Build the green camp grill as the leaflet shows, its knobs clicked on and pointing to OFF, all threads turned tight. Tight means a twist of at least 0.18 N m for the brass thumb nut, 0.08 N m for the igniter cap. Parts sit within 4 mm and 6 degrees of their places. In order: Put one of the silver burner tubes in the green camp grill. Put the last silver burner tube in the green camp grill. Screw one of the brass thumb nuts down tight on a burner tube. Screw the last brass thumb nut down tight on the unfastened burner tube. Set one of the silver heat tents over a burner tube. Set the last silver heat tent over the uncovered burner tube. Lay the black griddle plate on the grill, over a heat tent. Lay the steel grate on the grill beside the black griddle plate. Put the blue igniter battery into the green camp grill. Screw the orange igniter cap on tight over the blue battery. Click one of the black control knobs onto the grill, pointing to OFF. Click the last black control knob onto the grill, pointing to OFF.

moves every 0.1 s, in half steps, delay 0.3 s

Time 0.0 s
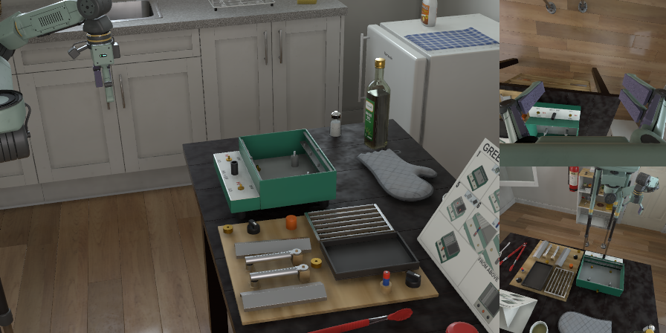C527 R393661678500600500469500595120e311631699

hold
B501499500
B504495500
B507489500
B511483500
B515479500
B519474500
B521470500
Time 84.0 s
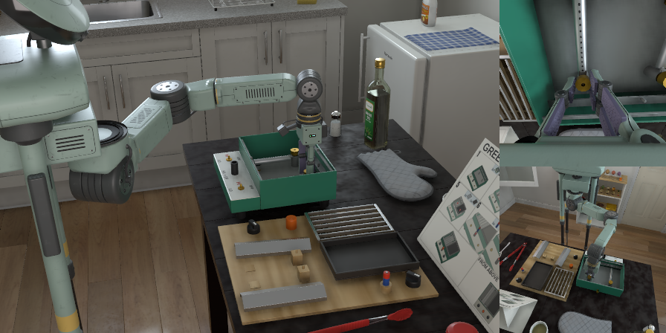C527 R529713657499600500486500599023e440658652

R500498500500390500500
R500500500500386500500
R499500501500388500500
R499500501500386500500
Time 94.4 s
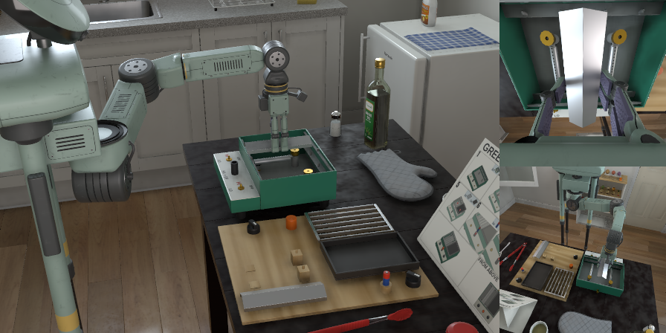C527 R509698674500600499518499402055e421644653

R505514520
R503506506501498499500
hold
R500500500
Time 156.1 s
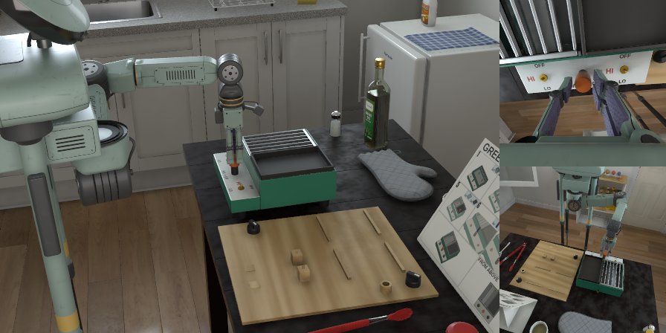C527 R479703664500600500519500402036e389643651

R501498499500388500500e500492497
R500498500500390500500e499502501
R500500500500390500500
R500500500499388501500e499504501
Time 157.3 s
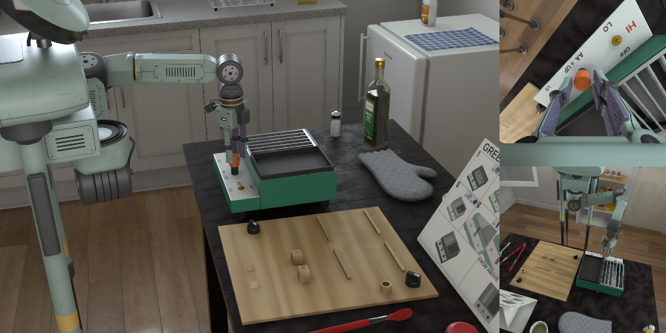C527 R479703664500600501545500589036e389638649

R500500503500592500500
R500500503500612500500
R500500503500616500500
R500500503500614500500
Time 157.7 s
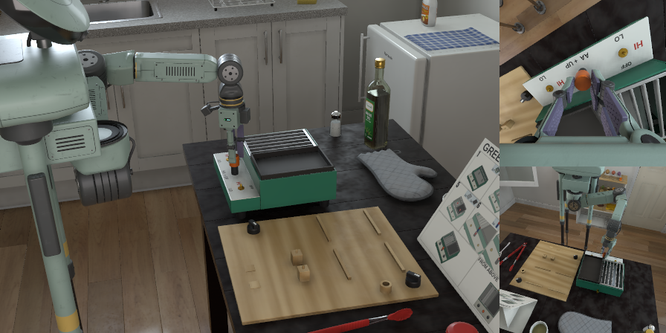C527 R479703664500600500534500594028e389637649

R501500504501616499500
R501500504501616499500e500534508
R501500504501614499500
R503500503500614497500
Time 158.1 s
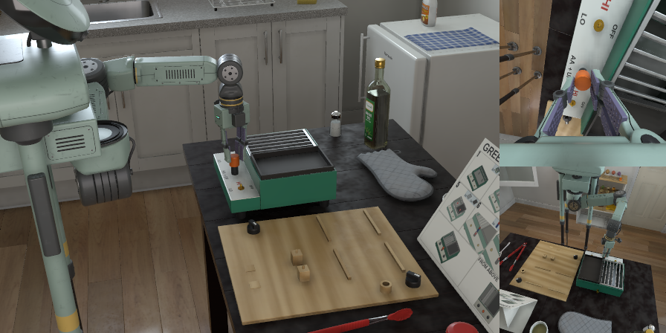C527 R478703664500600500592500540027e389643651

R504500504500616497500
R504500504501614499500
R504500504500614497500
R504500504500614497500
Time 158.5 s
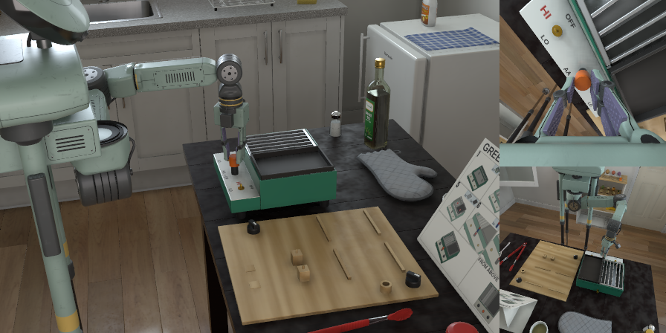C527 R478703664500600500591500458027e389649652

R504500502500614497500
R504500502500616497500
R504500502500618497500
R504500502500616497500
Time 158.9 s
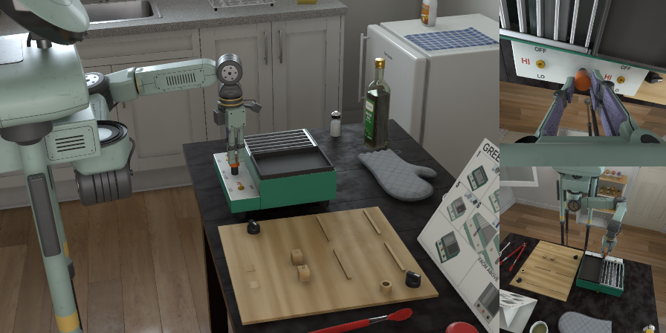C527 R478703664499600499530500404027e390653653

R506500500500616497500e500500500
R504500499499614499500e499488499
R504500499499616499500
R504500499499618499500
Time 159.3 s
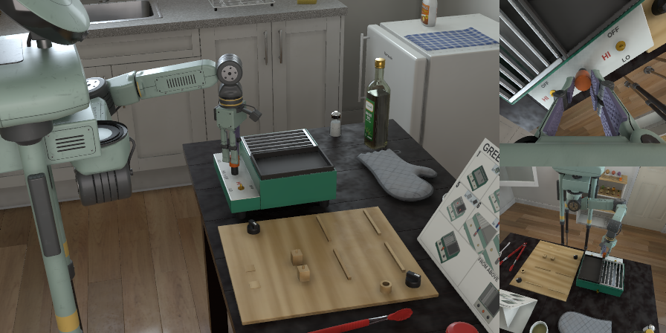C527 R478703664499600500448500414027e390656654

R503500500499616499500
R501500499500614497500e500504500
R501500499501616499500e497484497
R501500499500614500500
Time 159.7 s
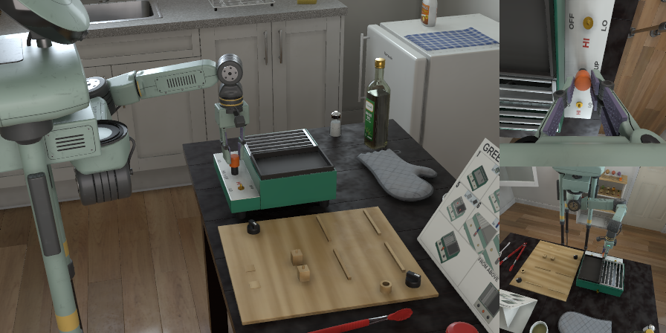C527 R478703665499600500402499481027e390656654

R501500499499612499500
R501500499500614500500
R500500500500606500500
R500500500499568499500
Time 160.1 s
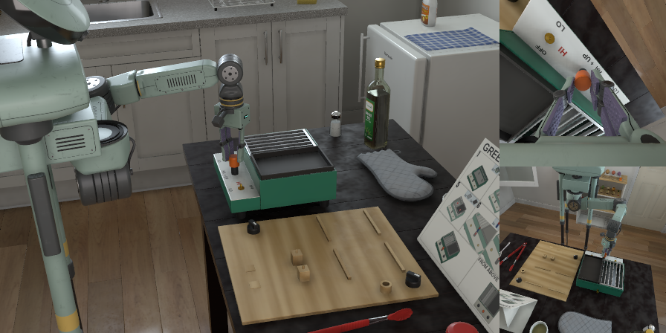C527 R479703664499600500420499560027e390655654

hold
R500500500500504500500
hold
R500500500499500499510
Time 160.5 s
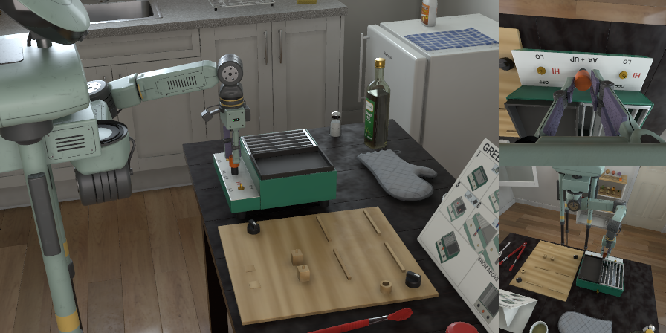C527 R479703664499600500478500597027e390658654

R499500501499494499509
R500500500500482500500
R500500500500446500500
R500500500500410500500
